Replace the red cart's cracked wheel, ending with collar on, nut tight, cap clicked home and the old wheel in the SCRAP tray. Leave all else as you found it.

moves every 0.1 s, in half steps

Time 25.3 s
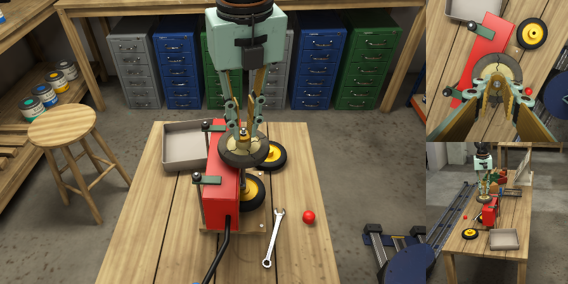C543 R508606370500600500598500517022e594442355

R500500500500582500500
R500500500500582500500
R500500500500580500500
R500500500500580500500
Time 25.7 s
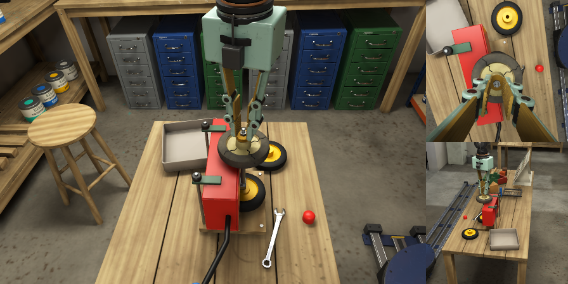C543 R508606370500600500587500450022e594442355

R500500500500582500500
R500500500500582500500
R500500500500582500500
R500500500500582500500
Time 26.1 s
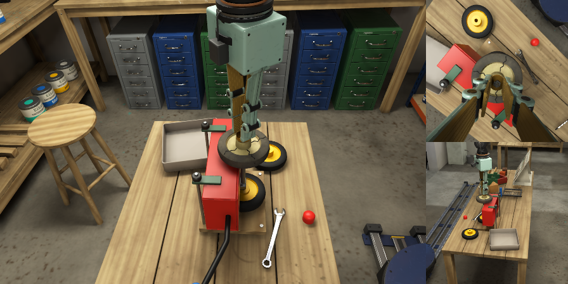C543 R508606370500600500541500409022e594442355

R500500500500582500500
R500500500500580500500
R500500500500580500500
R500500500500582500500
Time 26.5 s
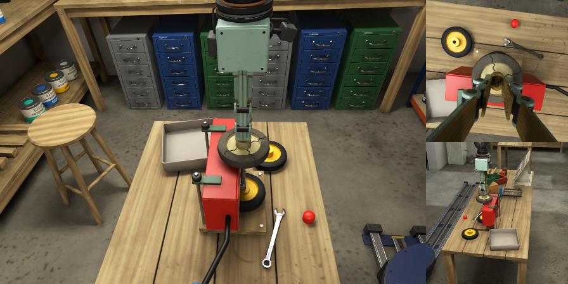C543 R508606370500600500488500401022e594442355

R500500500500582500500
R500500500500582500500
R500500500500582500500
R500500500500582500500
